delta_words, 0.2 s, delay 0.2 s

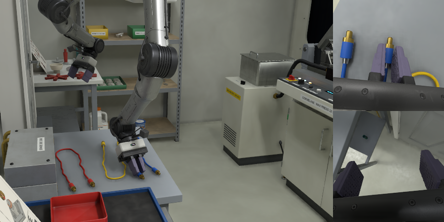R -403 471 1851, -38 81 -45, -77 0 64, 94. L -78 644 1249, 38 71 -59, -84 0 -54, 13. Base. Camera 666, 1 32 95, 100 -3 0

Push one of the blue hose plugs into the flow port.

L left 6 up 51 away 4 cw 6 close 13 B500500500
